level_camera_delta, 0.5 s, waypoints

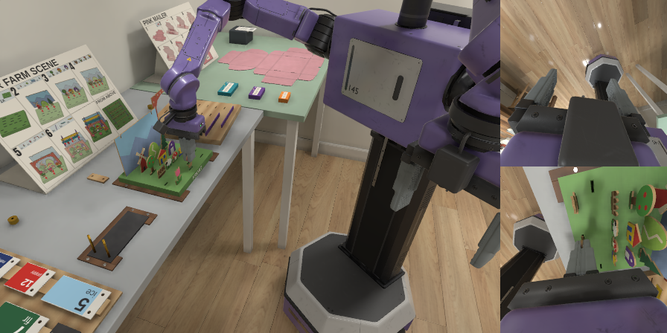R -169 530 772, 0 100 0, -94 0 33, 2. L 225 289 279, 0 100 0, -55 0 84, 94. Base. Camera 595, 0 59 81, 100 0 0

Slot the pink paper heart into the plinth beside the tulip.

R500522500500500500498 L500500500 B500500500
